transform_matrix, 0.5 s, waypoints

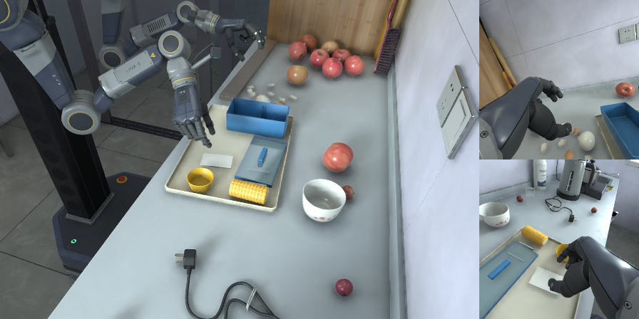R 495 -127 91, 42 7 -90, 16 -99 0, 23, tips 15 20 124, 15 73 125, 6 43 74, -10 40 66, -21 39 60. L 508 230 173, 64 -30 -71, -77 -28 -58, 54, tips 15 -13 124, 24 -81 125, 6 -81 125, -10 -40 66, -21 -39 59. Base. Camera 743 -773 624, -19 73 -66, 96 27 3
right matrix: 0.893 0.161 0.420 0.495 0.144 -0.987 0.072 -0.127 0.426 -0.003 -0.905 0.091; gripper: 0.023; thumb: 0.015 0.020 0.124; index: 0.015 0.073 0.125; middle: 0.006 0.043 0.074; ring: -0.010 0.040 0.066; little: -0.021 0.039 0.060
left matrix: 0.025 -0.768 0.640 0.508 -0.913 -0.278 -0.297 0.230 0.406 -0.577 -0.709 0.173; gripper: 0.054; thumb: 0.015 -0.013 0.124; index: 0.024 -0.081 0.125; middle: 0.006 -0.081 0.125; ring: -0.010 -0.040 0.066; little: -0.021 -0.039 0.059
base: 0.000 0.000 0.000

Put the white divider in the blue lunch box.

right matrix: 0.895 0.150 0.421 0.496 0.135 -0.989 0.065 -0.123 0.426 -0.001 -0.905 0.045; index: 0.015 0.074 0.125; middle: 0.006 0.043 0.075
left matrix: 0.018 -0.767 0.641 0.508 -0.913 -0.274 -0.302 0.230 0.407 -0.580 -0.706 0.172; ring: -0.010 -0.040 0.065
